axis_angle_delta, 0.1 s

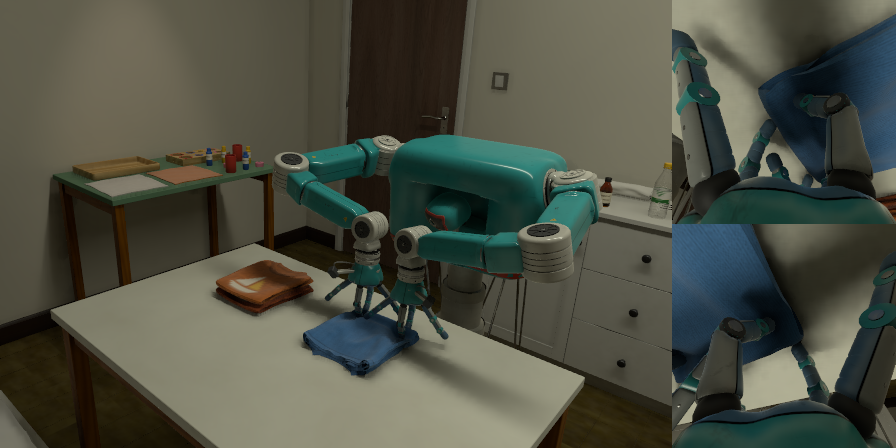R 378 -76 17, 9 3 -100, -95 -31 -9, 29, tips 0 -22 123, 96 0 109, 0 21 123, -96 0 109. L 381 53 16, 8 3 -100, 95 30 9, 30, tips 0 22 123, 93 0 112, 0 -21 123, -96 0 109. Base. Camera 1322 646 655, -71 -62 -33, -66 75 3

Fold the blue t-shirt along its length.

right position: 0.3 0.0 -0.1; rotation: -0.32 0.95 0.00 3.3; gripper: 2.1; thumb: 0.0 0.4 0.0; index: 0.0 0.0 0.0; middle: 0.0 -0.6 0.0; ring: 0.0 0.0 0.0
left position: 0.3 0.1 0.0; rotation: -0.30 0.95 0.00 4.0; gripper: 2.2; thumb: 0.0 -0.4 0.0; index: 0.3 0.0 -0.3; middle: 0.0 0.4 0.0; ring: 0.0 0.0 0.0
